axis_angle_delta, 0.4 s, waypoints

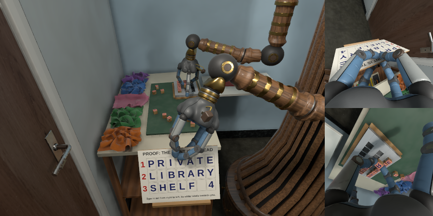R 536 -357 874, 15 -13 -98, 99 1 15, 19, tips 0 -19 179, 137 0 164, 0 19 179, -137 0 165. L 587 402 1028, 48 43 -76, 58 49 65, 4, tips 0 12 176, 11 0 175, 0 -12 176, -11 -1 176. Base. Camera 575 835 1484, 9 -83 -55, -100 -6 -8

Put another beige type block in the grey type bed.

right position: -0.4 -0.9 -0.5; rotation: -0.36 0.13 0.92 3.5; gripper: 0.4; thumb: 0.0 0.1 -0.1; index: 0.1 0.0 -0.1; middle: 0.0 -0.2 -0.1; ring: 0.0 0.0 0.0
left position: 0.0 0.0 0.1; rotation: 1.00 0.01 0.03 0.2; gripper: 0.0; thumb: -0.5 -2.1 -1.5; index: -3.5 -1.9 -3.1; middle: 1.7 3.8 -3.4; ring: 3.4 1.5 -2.9
base: 0.0 0.0 0.0
